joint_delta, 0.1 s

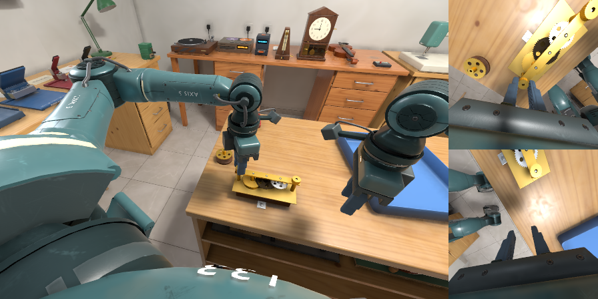R joints 104 19 -99 100 103 -84 160, 417 -21 126, -1 0 -100, 99 16 -1, 34. L joints 92 58 -91 120 -89 90 22, 387 225 89, -1 0 -100, -65 -76 0, 21. Torso joints 317. Base. Head 38 42. Camera 95 51 452, 59 46 -67, 61 -79 0

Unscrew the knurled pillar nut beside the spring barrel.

L492502509500498502773491 B500500500 E499500
